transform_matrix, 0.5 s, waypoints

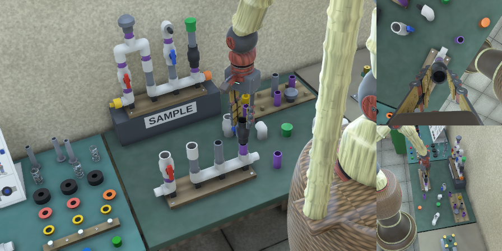R 438 131 219, -1 1 -100, -84 -54 1, 32. Base. Camera -493 565 1087, 73 -21 -65, -34 -94 -9
matrix: 0.540 -0.842 -0.010 0.438 -0.842 -0.540 0.006 0.131 -0.010 0.005 -1.000 0.219; gripper: 0.032
base: 0.000 0.000 0.000

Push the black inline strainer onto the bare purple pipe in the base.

matrix: 0.540 -0.842 -0.009 0.435 -0.842 -0.540 0.005 0.132 -0.010 0.005 -1.000 0.201; gripper: 0.001
